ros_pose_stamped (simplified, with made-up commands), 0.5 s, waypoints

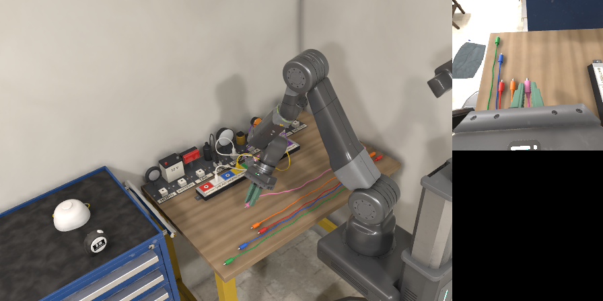R 442 186 81, -5 60 -80, 100 8 0, 13. Base. Camera -547 873 1205, 68 -42 -59, -58 -81 -9
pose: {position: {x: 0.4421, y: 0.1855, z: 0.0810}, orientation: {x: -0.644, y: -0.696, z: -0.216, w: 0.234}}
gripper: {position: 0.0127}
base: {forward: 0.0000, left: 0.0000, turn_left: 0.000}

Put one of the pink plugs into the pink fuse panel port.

pose: {position: {x: 0.4760, y: 0.1413, z: 0.1696}, orientation: {x: -0.617, y: -0.773, z: -0.093, w: 0.119}}
gripper: {position: 0.0003}
base: {forward: 0.0001, left: 0.0000, turn_left: 0.000}
